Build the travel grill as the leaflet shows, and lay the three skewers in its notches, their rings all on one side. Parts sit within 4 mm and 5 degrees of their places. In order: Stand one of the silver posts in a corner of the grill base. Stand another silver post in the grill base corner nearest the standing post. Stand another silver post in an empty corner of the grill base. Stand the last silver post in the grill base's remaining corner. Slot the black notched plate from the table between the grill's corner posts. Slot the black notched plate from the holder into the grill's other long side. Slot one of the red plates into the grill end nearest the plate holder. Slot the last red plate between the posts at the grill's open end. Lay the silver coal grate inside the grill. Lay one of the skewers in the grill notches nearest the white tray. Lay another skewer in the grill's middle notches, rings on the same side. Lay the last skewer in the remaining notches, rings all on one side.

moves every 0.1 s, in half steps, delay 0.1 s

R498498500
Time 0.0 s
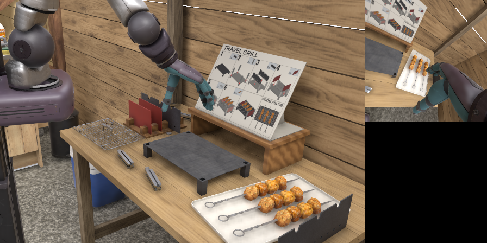C522 R503583491500600500595500530096t515488623i521606624m504606625r487607622l472604602e425464501

Rm500498500
Ri498500500m500481499r500489501l500498501
Ri496500500m500456485r500458494l502476507
Ri495500500m502445462r502437467l506446496
Rm502458456r503449447l507439468
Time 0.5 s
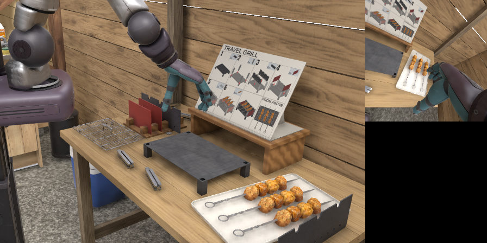C522 R503583491500600500595500530081t515488623i517606624m504562610r488563614l474577609e425464501

Ri498500500m502482469r502476456l505461455
Rr501496479l501489465
Rm500499494l500501483
Rt500501500i500499500m500500495r500501495
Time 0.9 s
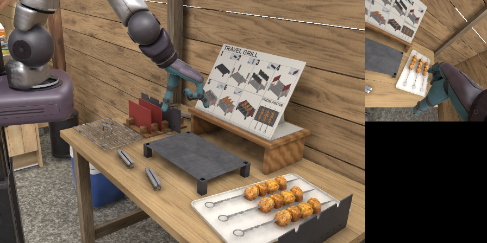C522 R503583491500600500595500530072t515488623i516605624m506544578r490539570l478539563e425464501

R494496515502504502500t500511501i500489501l501500497
R486488543501508508500t500514501i500488501
R478478574502514514500t500515501i500485501
R471470597502518518500t500513500i500486500
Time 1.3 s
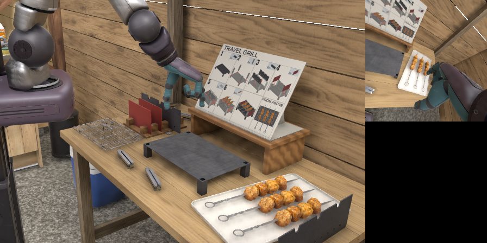C522 R502582495497600501596503528055t515499624i516594625m506544574r490540566l479539560e424463502

R467468609504520519500t500513500i500487500
R467466613503522521500t500513500i500488500
R466466615503522521500t500507500i500497500
R466464616503524523500t500508499i500491499m500500499r500500499l500500499
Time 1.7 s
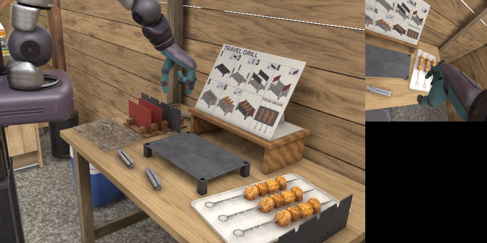C522 R496577513486599503597513518031t515515624i516578625m506544574r490540566l479539560e415461508

R464466618505524523500t499500500i500497500m501500500r500499500
R464466618505524523500t500502500i500496500r500500501
R464466618503524525500t500504500i500496500r500500501
R464466618503524525500t502521496i502481496m500500498r500501498l500500498
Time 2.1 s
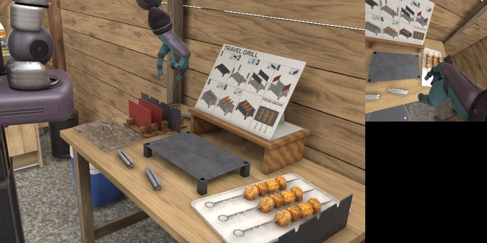C522 R490570535472596508596527504024t515519624i516573625m507544574r490540566l479539559e408461512

R463464620503524525500t500505500i500496500m499500500r500500499l500500501
R463466620505524523500t500496501i499506501l500500501
R464466616505524523500r500500501
R465468610505522523500
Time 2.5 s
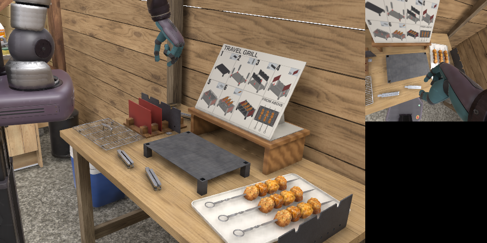C522 R484565556462591514591540492020t515522624i515571625m506544574r490540566l478539560e409461516

R466470602503520521500t500498500
R469474593504518519500
R473476579502516516500
R477480567502514514500e505508535
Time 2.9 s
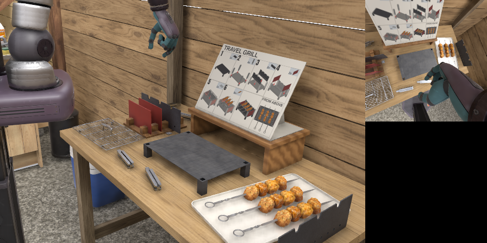C522 R479560572454586521585550483023t515521624i515573625m506544574r490540566l478539560e411462521

R481484554502512512500
R484486540503508508500
R490490527501506506500
R494492513
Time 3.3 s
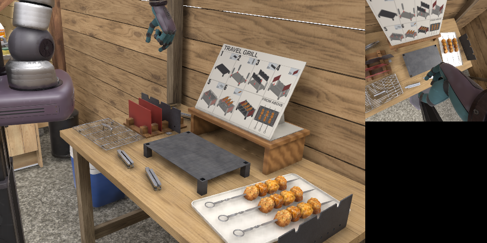C522 R476558581450583524581555479023t515521624i515573625m506544574r490540566l478539560e411463525

hold
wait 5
R499498494
hold
hold
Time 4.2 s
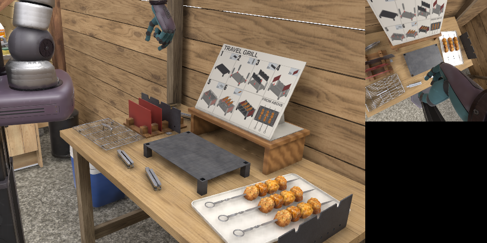C522 R476557582450583524580555478023t515521624i515573625m506544574r490540566l478539560e411464526

hold
hold
R498524482501494494500
R501552466499488490500
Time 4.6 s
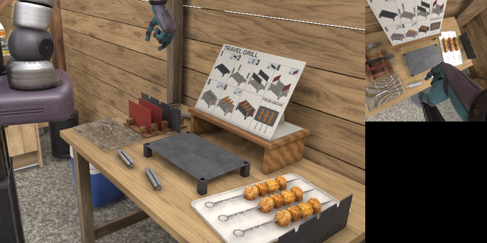C522 R476558581450583524581555479023t515521624i515573625m506544574r490540566l478539560e411463526

R501580448498482484500
R502596438499478480500
R503606432499476478500
R503610430497476477500
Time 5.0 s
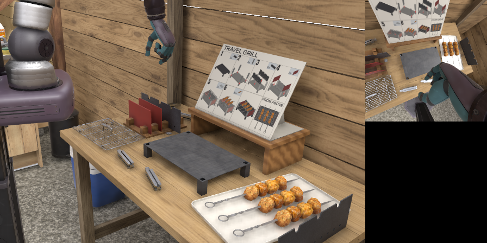C522 R477573572456588518588546488023t515521624i515573625m506544574r490540566l478539560e412464525

R503612430497476477500
R503612430497476475500
R504612428497476475500
R504612428497476475500
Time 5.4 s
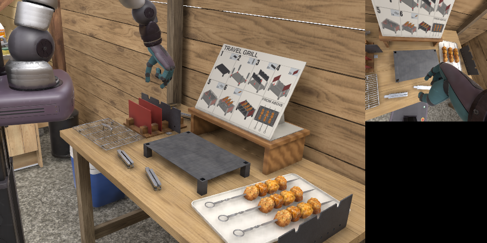C522 R478592561466593511594534500023t515521624i515573625m506544574r490540566l478539560e419466529

R504612428497476475500
R504612428499476476500
R504612428499476476500
R503612430499476476500
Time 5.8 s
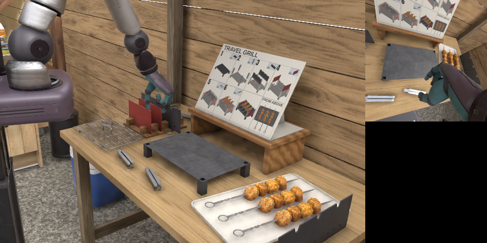C522 R479611549477597505597522513023t515521624i515573625m506544574r490540566l478539560e436472531

R501612432499476476500
R499610433499476478500
R501606436499478478500
R500602437499478480500
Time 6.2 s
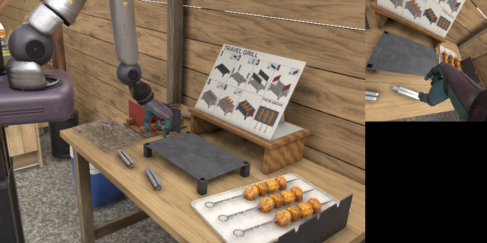C522 R480630538489599502596510526023t515521624i515573625m506544574r490540566l478539560e458489533

R499594445498482482500
R500586454500484484500
R500574470
R498564482501494494500
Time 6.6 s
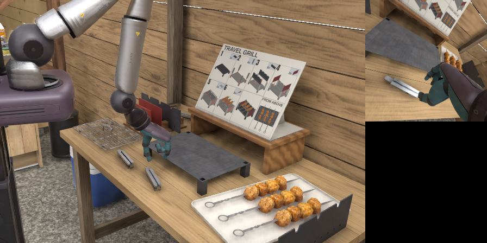C522 R481643530498600500594502535023t515521624i515573625m506544574r490540566l478539560e470504534

R499552492
R499540496
R500524498
R498512498
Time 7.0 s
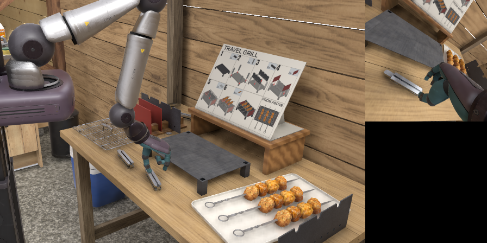C522 R481652529499600501593500536023t515521624i515573625m506544574r490540566l478539560e476517534

hold
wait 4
R500498500
hold
hold
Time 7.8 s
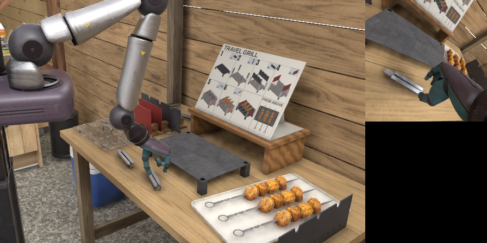C522 R481653529499600501593500536023t515521624i515573625m506544574r490540566l478539560e476518535

hold
R497520495498500498500
R497542494
R497554494
R499552496e513560510
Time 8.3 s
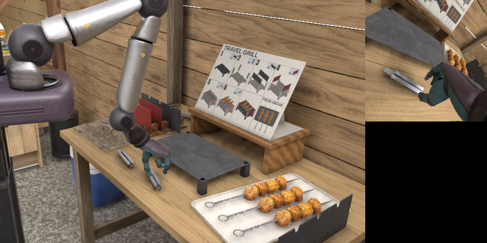C522 R481657529500600500593500536023t515521624i515573625m506544574r490540566l478539560e478524535

R499542496e509548509
R498534498
hold
hold
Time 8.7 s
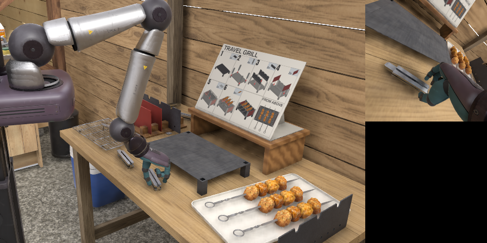C522 R481663528500600500593500536023t515521624i515573625m506544574r490540566l478539560e479530536

hold
hold
R498500498500502500500t500506500i500495500
R498502498
Ri500495500
